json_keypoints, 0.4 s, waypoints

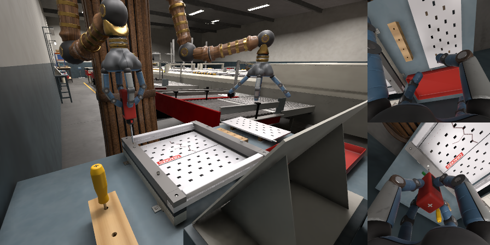R 433 -162 282, 2 2 -100, 100 -1 2, 35, tips 0 -28 178, 30 -2 178, 2 27 178, -24 -2 178. L 518 519 239, 0 0 -100, -50 87 0, 54, tips 0 37 179, 144 0 159, 0 -37 179, -146 0 158. Base. Camera 1063 -339 420, -78 53 -33, 56 83 0
{"right": {"points": [430.2, -164.4, 402.4, 405.1, -161.9, 281.8, 460.3, -162.4, 283.0], "thumb": [0.0, -27.7, 177.6], "index": [30.4, -2.0, 177.8], "middle": [2.0, 27.1, 178.1], "ring": [-24.5, -2.2, 177.8]}, "left": {"points": [518.1, 518.9, 359.1, 499.3, 550.8, 239.1, 536.2, 486.5, 239.1], "thumb": [0.0, 37.2, 178.8], "index": [144.3, 0.1, 159.1], "middle": [0.0, -36.5, 178.6], "ring": [-145.8, 0.0, 157.5]}, "base": [0.0, 0.0, 0.000]}

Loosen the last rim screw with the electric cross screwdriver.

{"right": {"points": [430.4, -163.7, 401.9, 412.7, -161.3, 281.5, 453.0, -161.6, 282.4], "thumb": [2.0, -5.9, 165.5], "index": [-2.7, -0.3, 158.7], "middle": [0.2, -5.7, 158.1], "ring": [7.3, 0.6, 157.9]}, "left": {"points": [518.1, 519.2, 358.9, 499.3, 551.1, 238.9, 536.2, 486.9, 238.9], "thumb": [0.0, 36.7, 179.3], "index": [147.3, 0.1, 156.2], "middle": [0.0, -37.0, 179.3], "ring": [-146.1, 0.0, 157.3]}, "base": [-0.3, -0.2, 0.000]}
